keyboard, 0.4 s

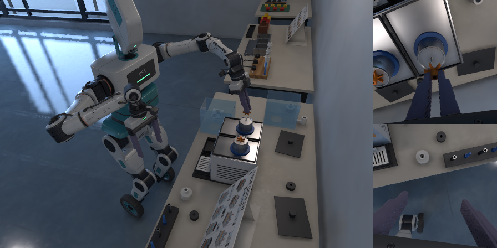R -203 773 803, 11 99 -10, -63 0 -77, 100. L 247 771 1032, 30 94 -17, 51 -1 86, 13. Base. Camera 1809, -4 63 77, 100 6 0

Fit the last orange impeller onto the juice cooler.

L> a2 f12 s4 e1 x13
